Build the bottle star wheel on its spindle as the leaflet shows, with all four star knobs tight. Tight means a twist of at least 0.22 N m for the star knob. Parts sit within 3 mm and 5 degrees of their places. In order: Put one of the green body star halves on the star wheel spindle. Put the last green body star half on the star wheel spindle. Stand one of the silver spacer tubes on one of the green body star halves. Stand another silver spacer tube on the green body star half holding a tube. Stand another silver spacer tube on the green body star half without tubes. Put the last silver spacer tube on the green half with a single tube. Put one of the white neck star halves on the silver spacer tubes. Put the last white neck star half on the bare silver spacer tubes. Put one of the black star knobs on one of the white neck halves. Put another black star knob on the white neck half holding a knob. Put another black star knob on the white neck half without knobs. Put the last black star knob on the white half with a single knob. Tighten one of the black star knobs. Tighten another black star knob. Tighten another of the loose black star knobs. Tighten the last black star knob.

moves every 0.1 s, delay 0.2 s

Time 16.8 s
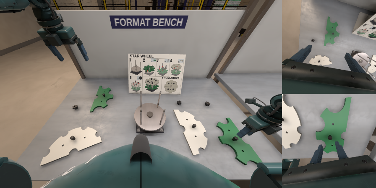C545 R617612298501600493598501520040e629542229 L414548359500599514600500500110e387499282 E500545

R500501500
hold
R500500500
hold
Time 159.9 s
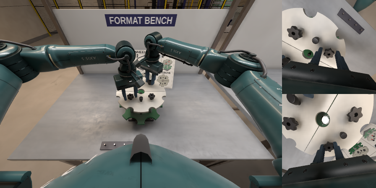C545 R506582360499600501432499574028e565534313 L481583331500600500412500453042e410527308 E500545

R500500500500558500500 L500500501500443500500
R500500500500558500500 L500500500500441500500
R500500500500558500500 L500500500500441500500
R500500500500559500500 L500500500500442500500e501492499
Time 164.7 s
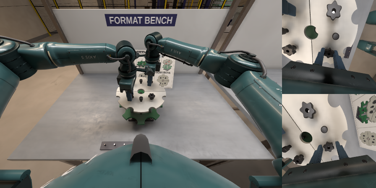C545 R506582360499600500510500599042e565535313 L481583331499600500477500403028e410524307 E500545

R500500499500442500500 L500500500500559500500e499502500
R500500500500442500500 L500500500500558500500
R500499500500442500500 L500500500499557500500
R500500500500442500500 L500500500499558500500
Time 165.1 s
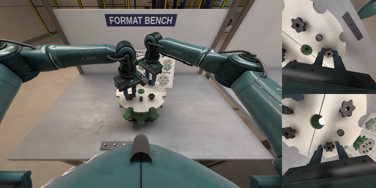C545 R506582360499600501434499575042e565535313 L481583331499600500413499451028e410526308 E500545

R500500500500443500500 L500500500499558500500
R500500500500444500500 L500500500499557500500
R500500500500452500500 L500500500499548500500
R500500500500464500500 L500500499499535500500e500500500
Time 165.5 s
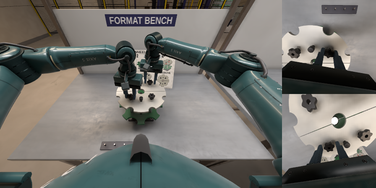C545 R506582360499600500400499501042e566534313 L481583331499600500405499532028e410528308 E500545

R500500500500480500500 L500500499500520500500
hold
R500500500
R500500500500500500460 L500500500499500500515
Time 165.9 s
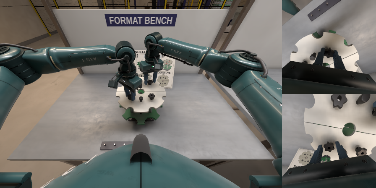C545 R506582360499600500409499459042e566534313 L481583331499600500427499569028e410529308 E500545

R500500500500500500460 L500500500499500500514
R500500500500500500460
R500500500500500500466
hold
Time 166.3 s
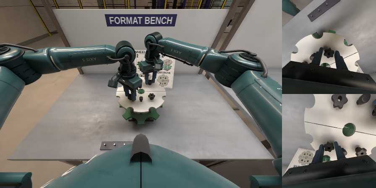C545 R506582360499600500409499459030e565534313 L481583331499600500428500569042e410529308 E500545

hold
R500500500500504500500 L500500500500496500500
R500500500500523500500 L500500500500477500500
R500500500500544500500 L500500500500456500500
R500500500500556500500 L500500500500444500500
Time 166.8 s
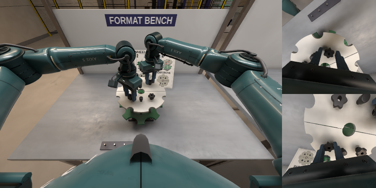C545 R506582360499600500408499460028e565534313 L481583331499600499426500567042e410529308 E500545

R500500500500558500500 L500500500500442500500e499494499
R500500500500558500500 L500500500500442501500
R500500500500558500500 L500500500500442501500
R500500500500558500500 L500500500500442500500
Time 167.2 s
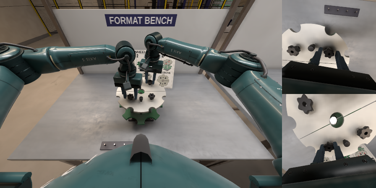C545 R506582360499600501405499530028e565534313 L481583331500600500400500503042e410528308 E500545

R500500500500559500500 L500500500500442500500
R500500500500558500500 L500500500500442500500
R500500500500559500500 L500500500500441500500e500493499
R500500500500558500500 L500500500500442500500
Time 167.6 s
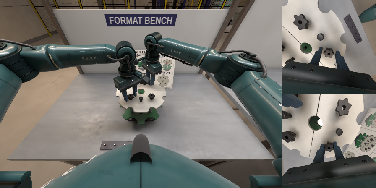C545 R506582360499600501458499591028e565535313 L481583331499600500431499428042e410526308 E500545

R501500500500558500500 L500499500500443500500
R500500500500558500500 L500500500500442500500
R500500500500557500500 L500500500500442500500
R500500500500558500500 L500500500500442500500
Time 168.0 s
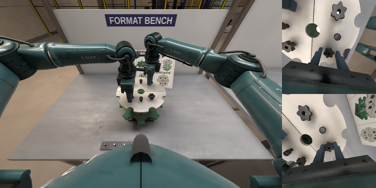C545 R506582360499600501540500592028e565535313 L481583331499600500508500400042e410524307 E500545

R500500500500558500500 L500500500500442501500e502492499
R500500500500559500500 L500500500500442501500
R500500500500558500500 L501499500500443500500
R500500500500559500500 L500500500500442500500
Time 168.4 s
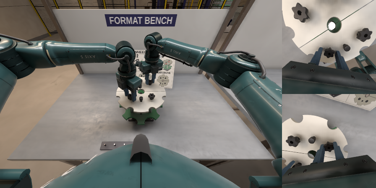C545 R506582360499600500595500532028e565535313 L481583331499600500579500439042e410522307 E500545

R500500500500558500500 L500500500500442500500
R500500500500558500500 L500500500500442500500e502491499
R500500500500558500500 L500500500500442500500
R500500500500558500500 L500500500500442500500
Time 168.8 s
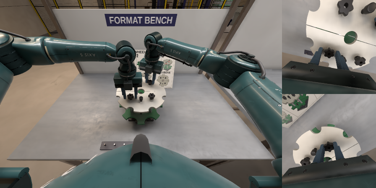C545 R506582360499600500587501452028e565535313 L481583331499600500599501517042e411520307 E500545

R500500500500556500500 L500500499500444500500
R500500500500547500500 L500499500500453500500
R500500500500536500500 L500500500500464500500
R500500500500520500500 L500501500500480500500
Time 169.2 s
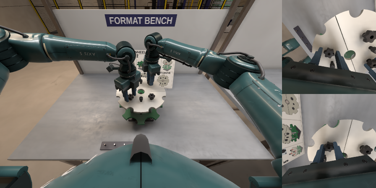C545 R506582360499600500524500403028e565536313 L481583331499600500555500584042e411517306 E500545

hold
L500500500500499500500
hold
hold
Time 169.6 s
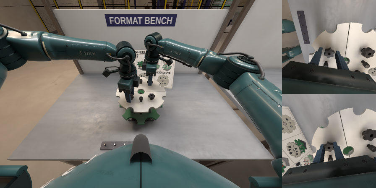C545 R506582360499600500490500400028e565536313 L481583331500600500523500597042e411516306 E500545

R500500500500500500515 L500500500500500500460
R500500500500500500514 L500500500500500500460
L500500500500500500460
hold
hold
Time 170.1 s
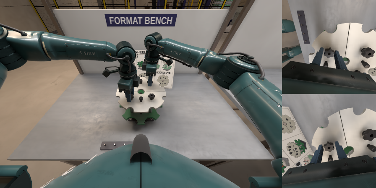C545 R506582360499600500490500400042e565536313 L481583331500600500523500597032e411516306 E500545

hold
R500500500500497500500 L500500500499504500500
R500500500500477500500 L500500500499523500500
R500500500500455500500 L500500500500545500500
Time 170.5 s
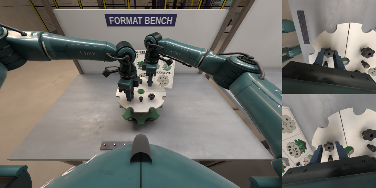C545 R506582360499600500491500400042e565536313 L481583331500600500523500597028e411516306 E500545

R500500500501444500500 L500500500500556500500e500505501
R500500500501442500500 L500500500500558500500
R500500500500442500500 L500500500500558500500
R500500500500442500500 L500500500500558500500
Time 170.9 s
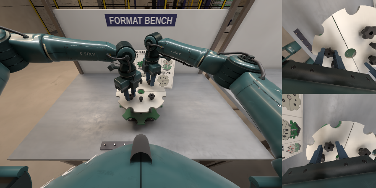C545 R506582360499600501551501414042e565536313 L481583331500600500576500565028e411517306 E500545

R500500500500443500500 L500500500500558500500
R500500500500442500500 L500500500500558500500
R500500500500442500500 L500500500500558500500
R500500500500442500500 L500500500500558500500e501503501
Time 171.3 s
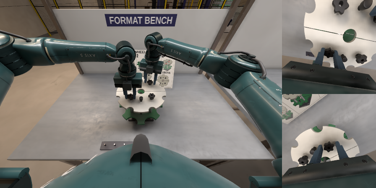C545 R506582360499600501598501479042e566535313 L481583331499600500599500487028e410520307 E500545

R500500500500442500500 L500500500500558500500
R500500500500443500500 L500500500500557500500
R500500500500442500500 L500500500500558500500
R500500500500441500500 L500500500500559500500
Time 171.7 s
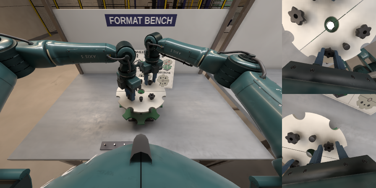C545 R506582360499600500581500558042e565535313 L481583331499600500558500418028e410522307 E500545

R500500500500442500500 L501500500500559500500
R500500500500442500500 L501500500500558499500e499502500
R500500500500442500500 L501500499500558499500
R500500500500443500500 L501500499500558499500
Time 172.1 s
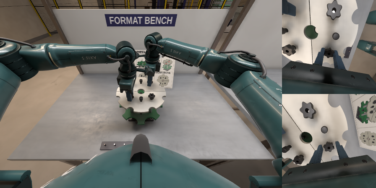C545 R506582360499600501511500599042e565535313 L481583331499600500477500403028e410525308 E500545

R500500500500442500500 L500500499500559499500
R501500499500442500500 L500500499500558499500
R501500499500441500500 L500500499500558499500
R500500500500442500500 L500500499499558499500
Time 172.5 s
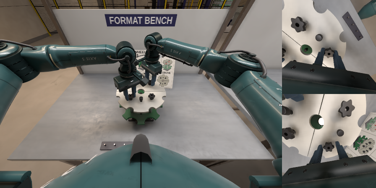C545 R506582360499600501434499575042e565535313 L481583331499600500413499451028e410526308 E500545

R499500500500442500500 L500500499499558500500e500501500
R499500500500444500500 L500500499499556500500
R500499500500452500500 L500500499499548500500
R500499500500464500500 L500500499499536500500
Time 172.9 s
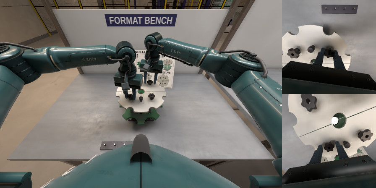C545 R506582360499600501400499501042e566534313 L481583331499600500405499532028e410528308 E500545

R500500500500480500500 L500500499499521500500
R500500500500493500500
hold
R500500500500500500460 L500500499499500500514
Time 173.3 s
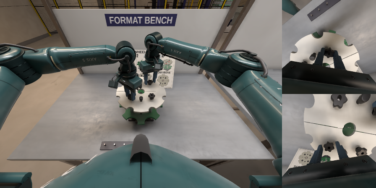C545 R506582360499600500409499459042e565534313 L481583331499600500427499569028e410529308 E500545

R500500500500500500460
R500500500500500500461
hold
R500500500500504500500 L500500500500496500500
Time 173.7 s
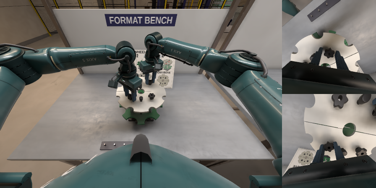C545 R506582360499600500409499458029e565534313 L481583331499600500428500569042e410529308 E500545

R500500500500524500500 L500500500500476500500
R500500500500545500500 L500500500500455500500
R500500500500556500500 L500499500500444500500
R500500500500557500500 L500500500500443500500e499493499
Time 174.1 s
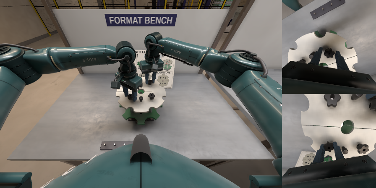C545 R506582360499600500402499480028e565534313 L481583331499600500414500551042e410529308 E500545

R500500500500558500500 L500500500500442500500
R500500500500558500500 L500500501500442500500
R500500500500559500500 L500500500500442500500
R500500500500558500500 L500500500500443500500
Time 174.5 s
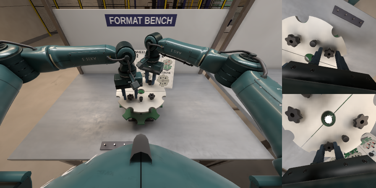C545 R506582360499600501419499558028e566535313 L481583331500600500404499471042e410527308 E500545

R500500500500558500500 L500500500500442500500
R500500500500558500500 L500500500500441500500
R500500500500558500500 L500500500500441500500e500493499
R500500500500558500500 L500500500500443500500
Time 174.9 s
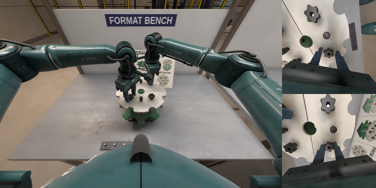C545 R506582360499600501489499599028e566535313 L481583331499600500457500410042e410526308 E500545

R500500500500559500500 L500499500500442500500
R500500500500559500500 L500500500500441500500
R500500500500559501500 L500500500500441500500
R500500500500559501500 L500500500500442500500e501493499
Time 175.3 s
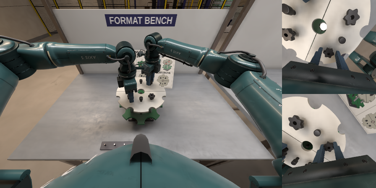C545 R506582360500600501566500576028e565535313 L481583331499600500537500407042e410524307 E500545

R500500500500558500500 L500500500500442500500
R500500500500557501500 L500500500500442500500
R500500500500558501500 L500500500500442500500
R500500500500559500500 L500500500500442500500
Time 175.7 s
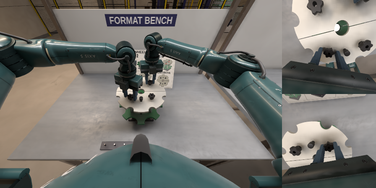C545 R506582360500600500600500502028e565535313 L481583331499600500594501465042e410521307 E500545

R500500500500559500500 L500500500500442500500e503491499
R500500500501559500500 L500500500499441500500
R500500500501558500500 L500499500500441500500
R500500500501556500500 L500500500500444500500
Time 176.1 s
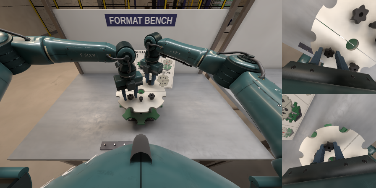C545 R506582360499600500568501427028e565536313 L481583331499600500589501546042e411519307 E500545

R500500500501548500500 L500500500500453500500
R500500500501536500500 L500500500500464500500
R500500500501520500500 L500500500500480500500
hold
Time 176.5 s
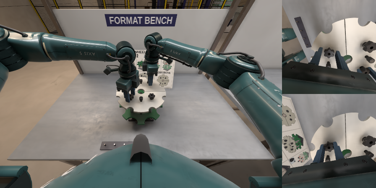C545 R506582360499600500501500400028e565536313 L481583331499600500535500594042e411516306 E500545

hold
hold
R500500500501500500515 L500500500500500500460
R500500500501500500514 L500500500500500500460
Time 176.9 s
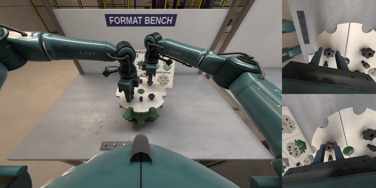C545 R506582360499600500490500401028e565536313 L481583331499600500523500597042e411516306 E500545

L500500500500500500463
hold
hold
hold
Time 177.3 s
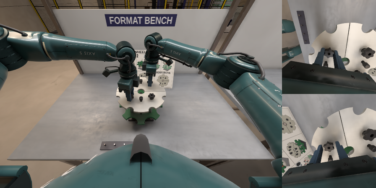C545 R506582360499600501490501401042e565536313 L481583331500600500523500597029e411516306 E500545

R500500500500487500500 L500500500500512500500
R500500500500465500500 L500500500500533500500
R500500500500449500500 L500500500500548500500
R500500500500444500500 L500500500500553500500e500503501
R500500500500442500500 L500500500500554500500
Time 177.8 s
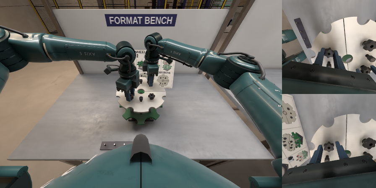C545 R506582360499600501522501402042e565536313 L481583331500600500551500586028e411517306 E500545

R501500500500441500500 L500500500500556500500
R500500500500442499500 L500500500500555500500
R500500500500442499500 L500500500500555500500
R499500500500441500500 L500500500500555500500
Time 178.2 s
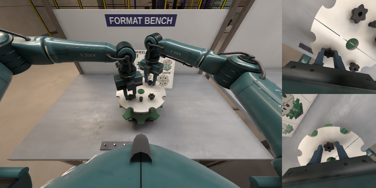C545 R506583360499600500586501450042e566536313 L481584331499600500597501525028e411519307 E500545

R500500500500442500500 L500500500500555500500
R501500500500442500500 L500500500500555500500
R500500500500442500500 L500500500500555500500
R500500500500441500500 L500500500500556500500e500502500
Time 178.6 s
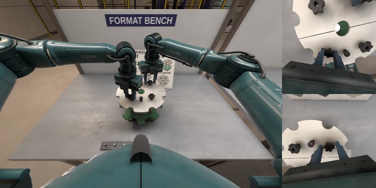C545 R506583360500600501595500530042e565535313 L481584331499600500586501449028e410522307 E500545

R500500500500441500500 L500500500500556500500
R500500500500442500500 L500500500500555500500
R500500500500441500500 L500500500500555500500
R500500500500442500500 L500500499500555500500
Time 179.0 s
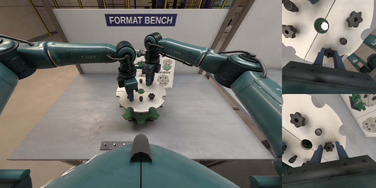C545 R506582360499600501541499591042e565535313 L481583331499600500524500403028e410523307 E500545

R500500500500441500500 L500500499500556499500
R500500500500442500500 L500500499500555499500e499502500
R500500500500442500500 L500500499500555500500
R500500499500443500500 L500500499500552500500
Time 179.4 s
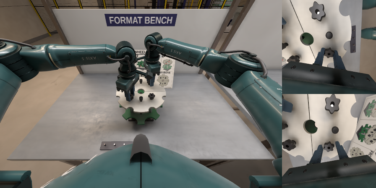C545 R506582360499600501459499591042e566535313 L481583331499600500448500415028e410526308 E500545

R500500499500443499500 L500500499499548500500
R500499500500441499500 L500500499499544500500
R500499500500441500500 L500500499499539500500
R500500500500447500500 L500500499499533500500
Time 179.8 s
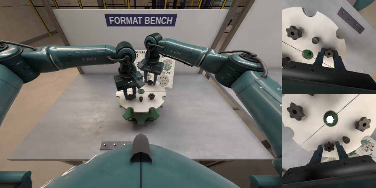C545 R506582360499600501405499532042e566535313 L481584331499600500405499470028e410527308 E500545

R500500500500457500500 L500500499499529500500
R499500500500473500500 L500500499499521500500
R500500500500488500500 L500500499499512500500
R500500500
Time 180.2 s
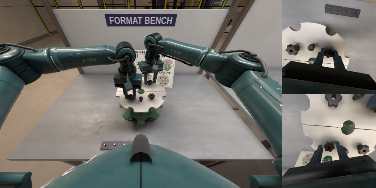C545 R506582360499600501407499464042e566534313 L481584331499600500401499513028e410528308 E500545

hold
R500500500500500500500
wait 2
R500500500500500500460 L500500499500501500516
R500500500500500500460
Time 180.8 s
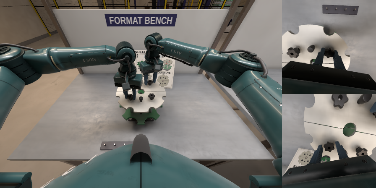C545 R506582360499600501409499459042e566534313 L481584331499600500402499519028e410529308 E500545

R500500500500500500460
R500500500500500500467
hold
hold
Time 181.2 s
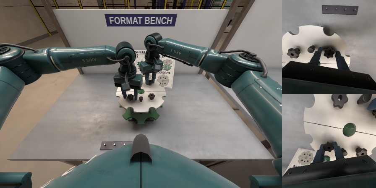C545 R506582360499600501409499459029e566534313 L481584331499600500402499519044e410529308 E500545

R500500500500512500500
R500500500500534500500
R500500500500550500500
R500500500500556500500
R500500500500557500500
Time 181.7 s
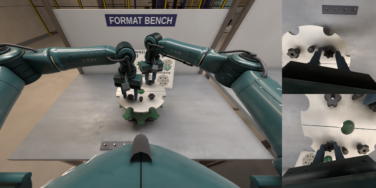C545 R506582360499600501402499479028e566534313 L481584331499600500402499519044e410529308 E500545

R500500500500557500500
R500500500500557500500
R500500500500556500500
R500500500500557500500
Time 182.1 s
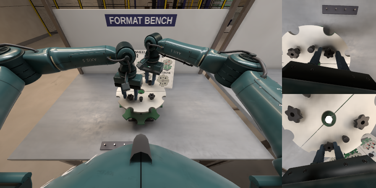C545 R506582360499600501418499557028e565535313 L481584331499600500402499519044e410529308 E500545

R500500500500557500500
R500500500500557500500
R500500500500557500500
R500500500500557500500
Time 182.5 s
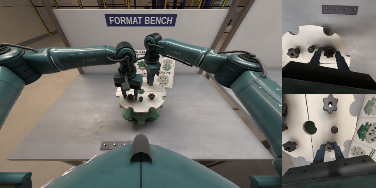C545 R506583360499600501483499599028e565535313 L481584331499600500402499519044e410529308 E500545

R500500500500558500500
R500500500500558500500
R500500500500556500500
R500500500500556500500
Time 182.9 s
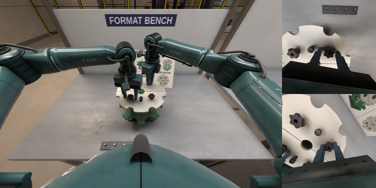C545 R506583360499600500561500579028e565535313 L481584331499600500402499519044e410529308 E500545

R500500500500556500500
R500500500500558500500
R500500500501557500500
R500500500501554500500
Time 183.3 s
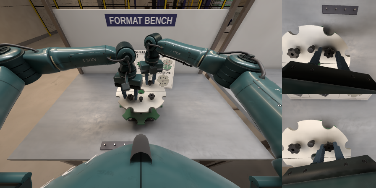C545 R506583360499600500599501511028e565535313 L481584331499600500402499519044e410529308 E500545

R500500500500549500500
R500500500500544500500
R500500500501538500500
R500500500501534500500
